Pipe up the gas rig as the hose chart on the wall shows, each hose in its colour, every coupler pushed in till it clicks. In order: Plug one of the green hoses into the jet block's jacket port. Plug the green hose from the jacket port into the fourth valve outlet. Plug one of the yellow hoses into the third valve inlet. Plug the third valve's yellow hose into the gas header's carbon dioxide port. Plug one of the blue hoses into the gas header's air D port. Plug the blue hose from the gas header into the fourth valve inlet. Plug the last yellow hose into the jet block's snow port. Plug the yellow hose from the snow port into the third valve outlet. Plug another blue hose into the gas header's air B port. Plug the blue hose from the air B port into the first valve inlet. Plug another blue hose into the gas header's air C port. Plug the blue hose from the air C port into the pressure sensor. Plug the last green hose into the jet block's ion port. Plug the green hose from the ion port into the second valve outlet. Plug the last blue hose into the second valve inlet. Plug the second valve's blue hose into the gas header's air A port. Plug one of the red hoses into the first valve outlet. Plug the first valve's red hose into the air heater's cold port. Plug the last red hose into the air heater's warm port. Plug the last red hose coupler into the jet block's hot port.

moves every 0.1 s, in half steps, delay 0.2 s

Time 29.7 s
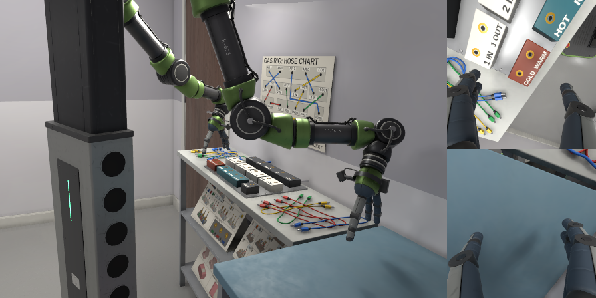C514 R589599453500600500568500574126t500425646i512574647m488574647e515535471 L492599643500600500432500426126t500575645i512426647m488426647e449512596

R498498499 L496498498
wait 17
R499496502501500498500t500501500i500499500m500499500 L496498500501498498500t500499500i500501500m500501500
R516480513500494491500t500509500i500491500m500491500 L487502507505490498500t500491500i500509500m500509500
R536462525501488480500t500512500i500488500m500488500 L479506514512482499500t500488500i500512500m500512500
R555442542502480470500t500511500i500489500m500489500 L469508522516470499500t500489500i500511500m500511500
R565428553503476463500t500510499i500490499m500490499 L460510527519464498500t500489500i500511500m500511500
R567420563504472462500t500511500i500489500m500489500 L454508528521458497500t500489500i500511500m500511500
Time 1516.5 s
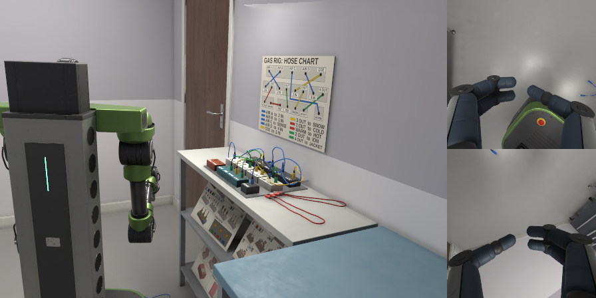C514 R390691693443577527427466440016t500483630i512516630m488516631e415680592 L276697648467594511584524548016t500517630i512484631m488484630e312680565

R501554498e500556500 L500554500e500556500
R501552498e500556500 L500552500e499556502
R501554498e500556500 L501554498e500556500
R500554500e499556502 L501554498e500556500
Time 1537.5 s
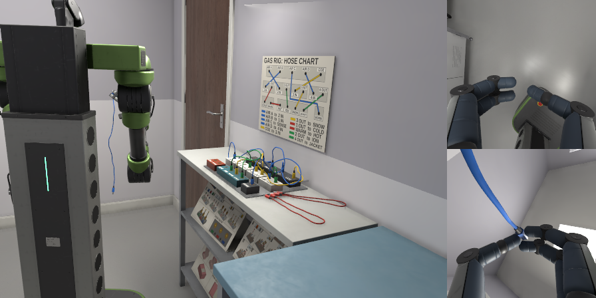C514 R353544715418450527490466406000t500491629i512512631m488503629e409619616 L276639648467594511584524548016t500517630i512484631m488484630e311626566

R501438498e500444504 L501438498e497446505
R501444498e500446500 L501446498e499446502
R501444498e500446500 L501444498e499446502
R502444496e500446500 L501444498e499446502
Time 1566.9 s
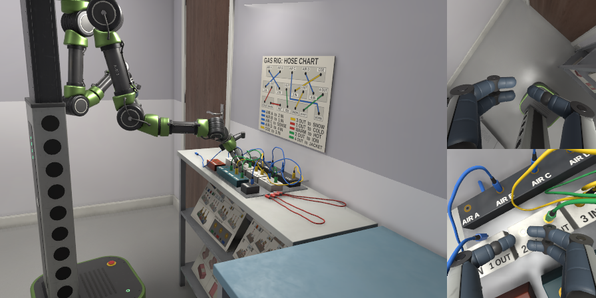C514 R524611631559580513505512401016t500482629i512516630m488516629e408556589 L369570741491594533587524457016t500517630i512484631m488484630e321557665

Rm500506503
hold
Rm500505504
hold
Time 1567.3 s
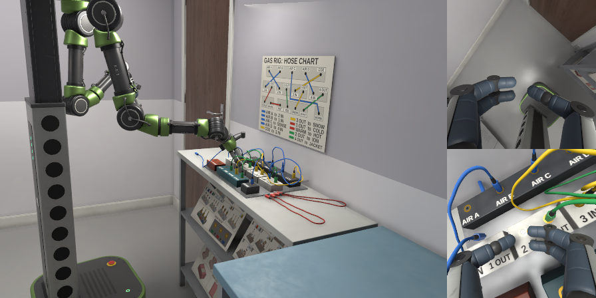C514 R524611631558580512505512401018t500482629i512517630m488518629e408556589 L369570741491594533587524457016t500517630i512484631m488484630e321557665

hold
Rm500504504
hold
Rm500504504
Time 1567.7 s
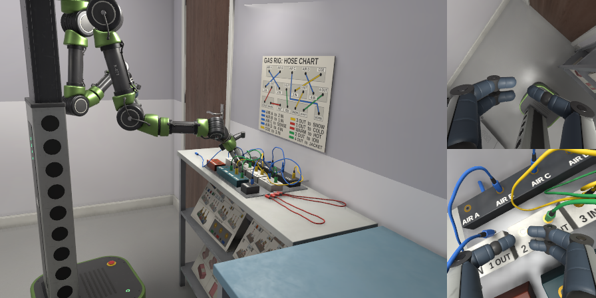C514 R524611631559580512505512401018t500482629i512517630m488518630e408556589 L369570741491594533587524457016t500517630i512484631m488484630e321557665

Rm500504504
hold
Rm500504504
hold
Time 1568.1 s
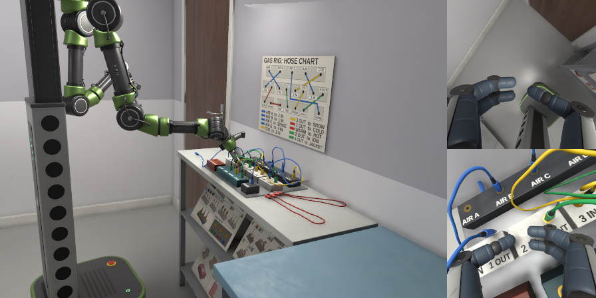C514 R523611631558580512505511401017t500482629i512517630m488518631e408556589 L369570741491594533587524457016t500517630i512484631m488484630e321557665

hold
Rm500504503
hold
hold
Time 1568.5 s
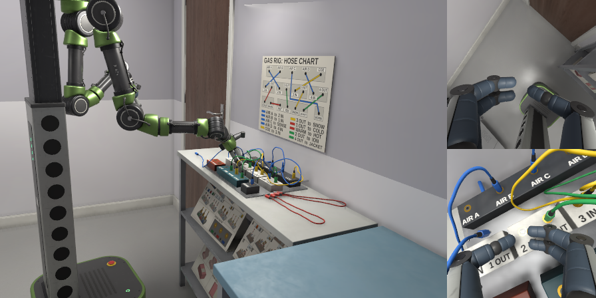C514 R523611631558580512505511401017t500482629i512517630m488517631e408556589 L369570741491594533587524457016t500517630i512484631m488484630e321557665

Rm500503503
hold
hold
hold
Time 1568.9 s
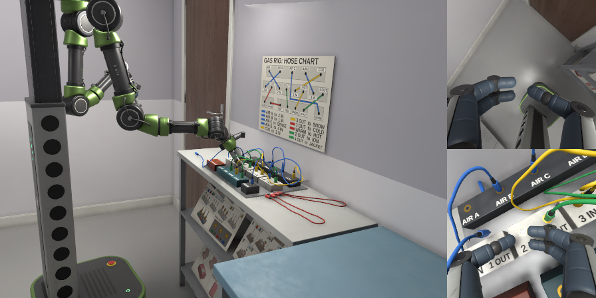C514 R523611631558580512505511401017t500482629i512517630m488517631e408556589 L369570741491594533587524457016t500517630i512484631m488484630e321557665

hold
hold
R497504496m500501501
R496502494t500505497i500496498m500496498
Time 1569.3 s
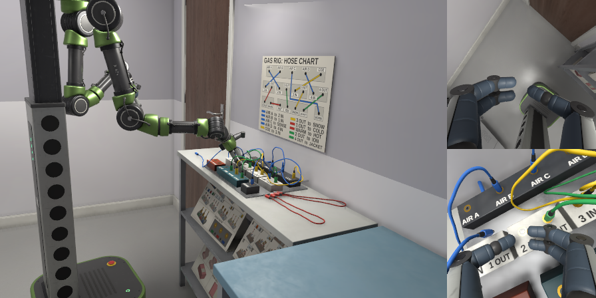C514 R523611631558580512505511401017t500482629i512517630m488517631e408556589 L369570741491594533587524457016t500517630i512484631m488484630e321557665

R490500488t500512493i500491496m500490495
R482494482t500518488i500486493m500486493
R476486477i500488494m500488494
R470476471t500492507i500505504m500505504
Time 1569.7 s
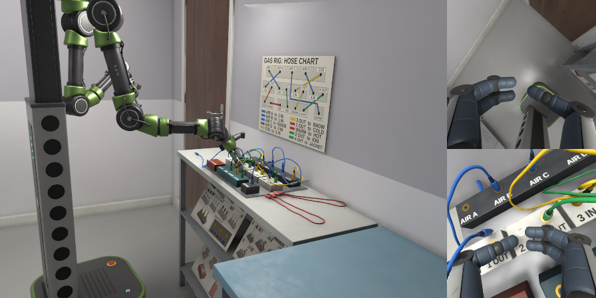C514 R523611630558580512505512401004t500490625i512511628m488511628e408556589 L370570741491594533587524457016t500517630i512484631m488484630e321557665

R464468470t500488510
R457458469t500488509
R456448471
R457440474
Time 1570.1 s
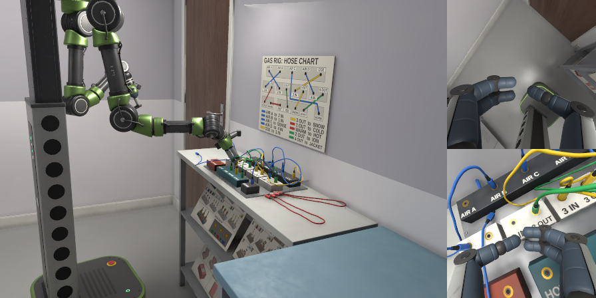C514 R518607625559580513505512401006t500488628i512512630m488512630e402557587 L369570740491594533587524457016t500517630i512484631m488484630e321557665

R460436477
R467434481
R476446485
R485460490
